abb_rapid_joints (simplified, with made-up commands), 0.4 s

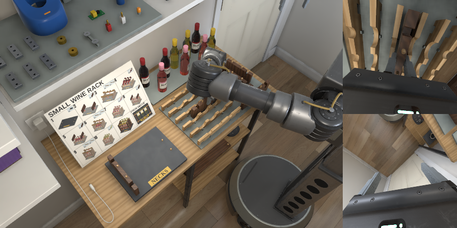R joints 142 54 -141 119 -71 21 -172, 431 -420 291, 0 0 -100, 68 74 0, 110. L joints 93 18 -120 96 -61 0 -112, 512 158 65, 0 0 -100, -99 17 0, 20. Torso joints 874. Base. Camera 135 903 1216, 34 -42 -84, -78 -62 0
T_ROB_R: MoveAbsJ [141.7,53.8,-141.5,119.2,-70.9,21.1,-171.6], v10, fine, tool0;
T_ROB_R: g_MoveTo 110.0;
T_ROB_L: MoveAbsJ [93.1,17.7,-119.8,96.4,-61.0,-0.2,-111.9], v10, fine, tool0;
T_ROB_L: g_MoveTo 20.5;
Set_torso [873.6];
Set_base [0.0,0.0,0.0];

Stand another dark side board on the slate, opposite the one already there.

T_ROB_L: MoveAbsJ [93.6,18.0,-119.6,97.1,-61.4,0.0,-111.3], v10, fine, tool0;
T_ROB_L: g_MoveTo 0.0;
